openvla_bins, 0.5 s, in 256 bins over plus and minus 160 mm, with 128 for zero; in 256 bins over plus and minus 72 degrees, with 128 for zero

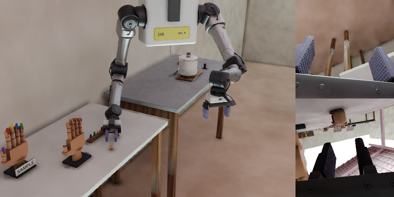R -191 207 1799, 0 75 -67, 100 0 1, 36. L 314 74 1583, 0 93 38, -96 10 -25, 94. Camera 1719, 0 -93 -38

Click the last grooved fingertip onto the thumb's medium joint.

128 134 130 128 128 128 97 128 128 128 128 128 128 255
